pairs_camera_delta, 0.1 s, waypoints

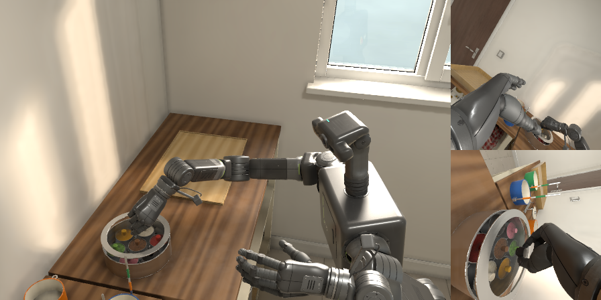R -274 241 1298, -62 57 53, -22 52 -82, 11, tips 15 28 124, 15 62 126, 7 45 63, -10 42 56, -22 41 51. L 81 207 873, -62 -30 73, 77 -5 64, 96, tips 15 12 123, 21 -106 124, 4 -106 125, -13 -107 122, -28 -104 102. Base. Camera 1858, 1 -85 -53

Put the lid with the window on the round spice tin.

R: position x=+0 y=+12 z=+6 rotation rx=+0.2 ry=+0.0 rz=+0.0 grip=-11 thumb thumb_x=+1 thumb_y=+16 thumb_z=-4 index index_x=+2 index_y=-16 index_z=-5 middle middle_x=+0 middle_y=+0 middle_z=+0 ring ring_x=+0 ring_y=+0 ring_z=+0 little little_x=+1 little_y=-1 little_z=+1 | L: position x=+0 y=+0 z=+0 rotation rx=-0.2 ry=+0.1 rz=+0.1 | base forward=+0 left=+0 turn_left=+0.0
